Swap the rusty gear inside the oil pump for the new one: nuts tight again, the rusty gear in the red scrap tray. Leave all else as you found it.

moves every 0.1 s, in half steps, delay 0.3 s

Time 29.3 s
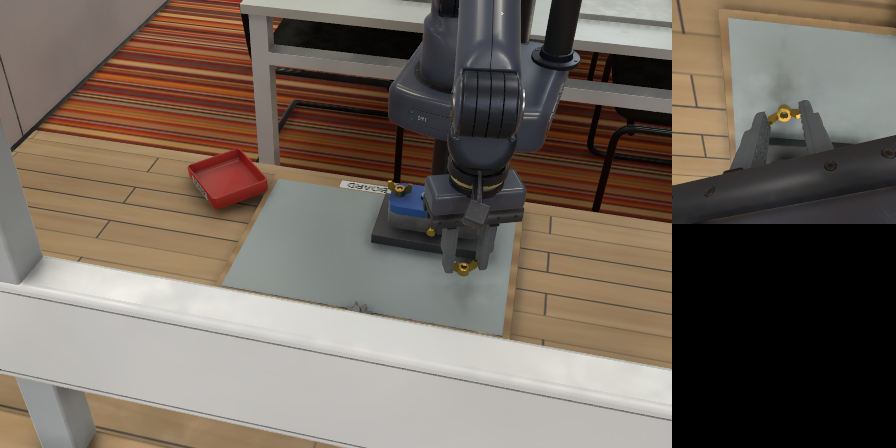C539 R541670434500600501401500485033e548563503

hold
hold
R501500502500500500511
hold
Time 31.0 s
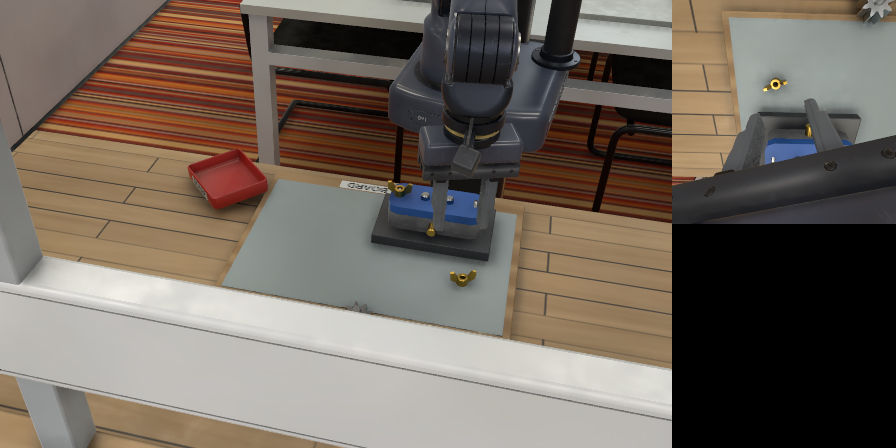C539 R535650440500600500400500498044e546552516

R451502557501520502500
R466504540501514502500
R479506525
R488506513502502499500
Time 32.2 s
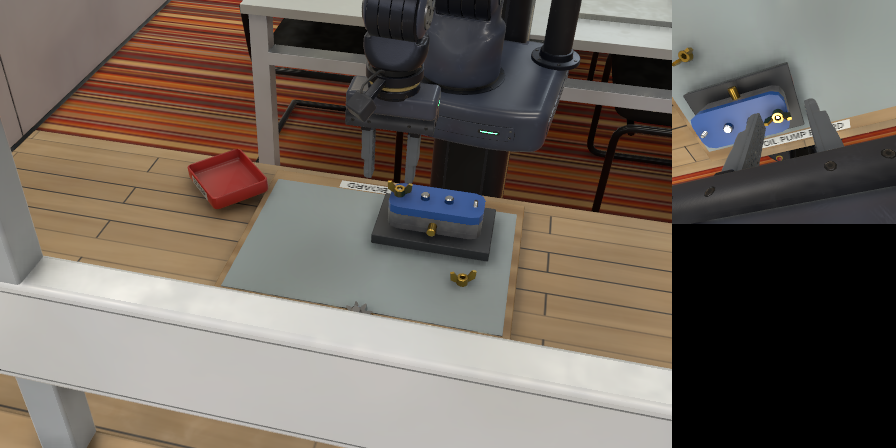C539 R518652461500600501403500524044e540547526

R501516502
R504506511
R508500521
R508498533498496501500
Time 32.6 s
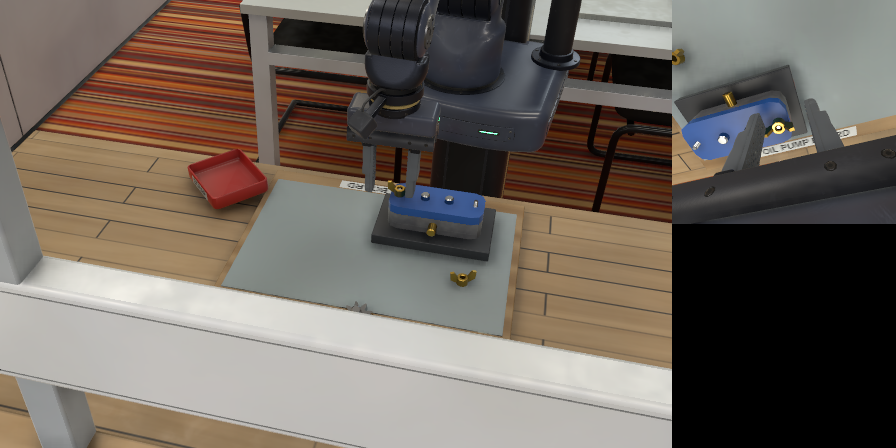C539 R518658461500600501403500524044e539548524

R506498545500494500500
R491498544500494500500
R472498534500492500500
R459498511502492499500
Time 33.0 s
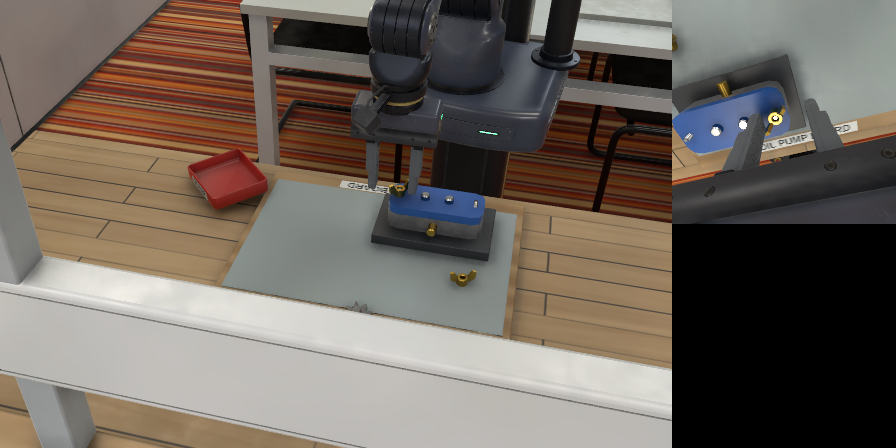C539 R520658467500600500402500522044e541546528

R455498489502494499500
R467500463500494500500
R486500450500494500500
R509500450499494503500
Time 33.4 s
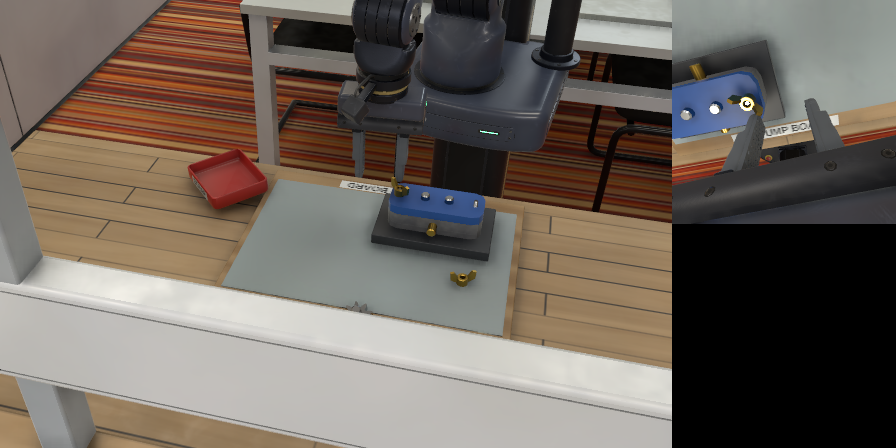C539 R512658469500600500401500516044e538546529

R531498463499494503500
R543498490500494500500
R542498514499494498500
R529498538499494498500
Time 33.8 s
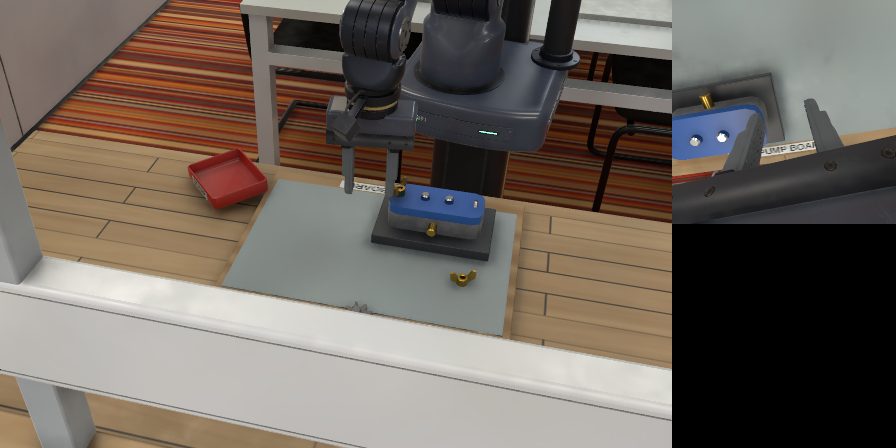C539 R513658460500600500401500512043e537549523

R511498552500494500500
R489498551500492500500
R468498533499492498500
R458498507500494500500
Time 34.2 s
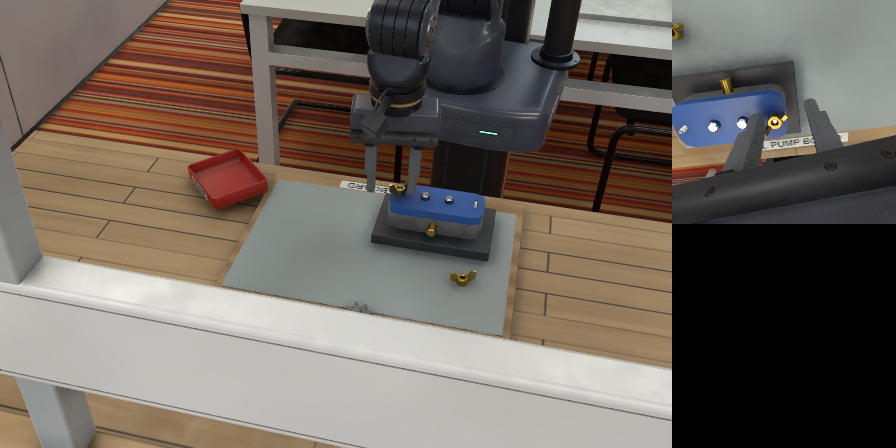C539 R519658466500600500400500507044e541546527

R458500484500494500500
R473500461500494500500
R494498449500494500500
R519498453501494502500
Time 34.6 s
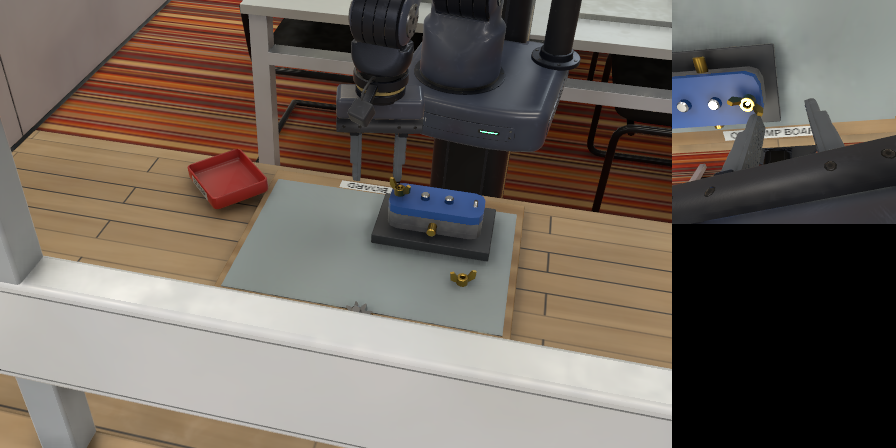C539 R512658468500600500400500501044e537546528

R537500467500494500500
R543500495498494501500
R539498520498494501500
R524498542500494500500
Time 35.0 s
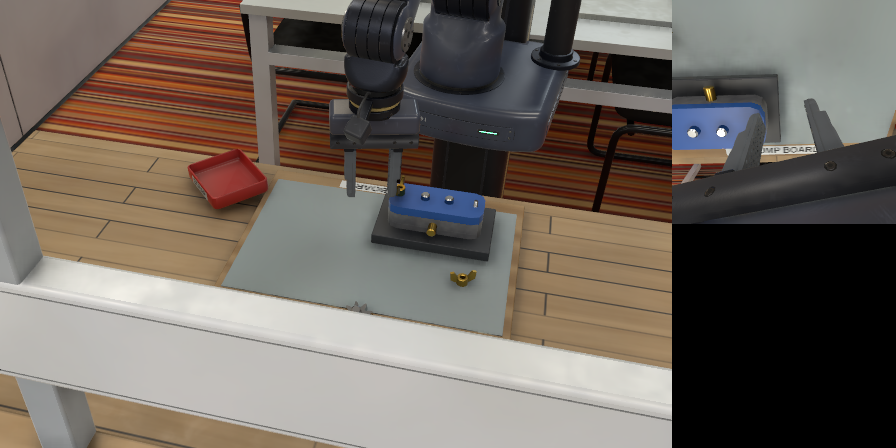C539 R514658458500600501400500496043e538550522

R502498552499494498500
R480498550501492497500
R462498529500492500500
R458498501500494500500
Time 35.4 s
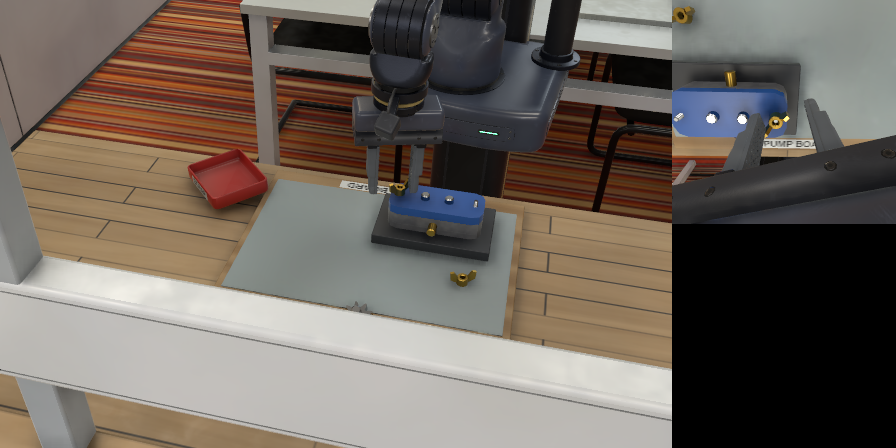C539 R519658465500600500400500492044e541546527

R461498476500494500500
R480498456501494502500
R502500448501494502500
R526500454498494501500
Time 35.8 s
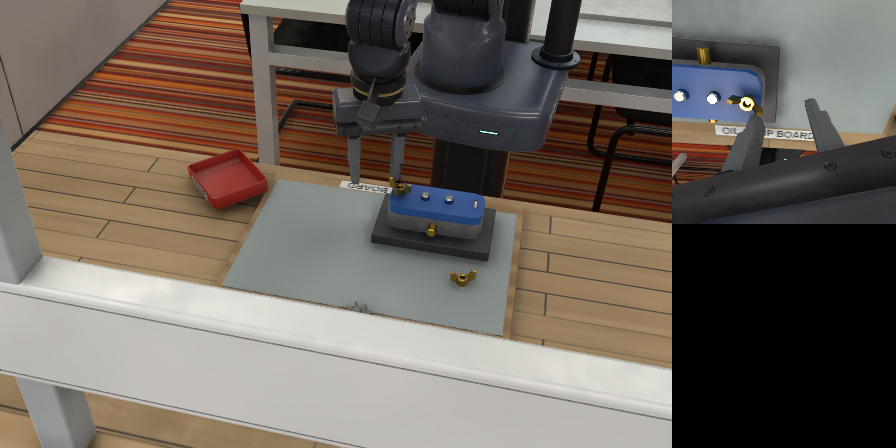C539 R511657466501600500401501486044e537547527

R542500474500494500500
R544498503500494500500
R538498522498494501500
R529498526
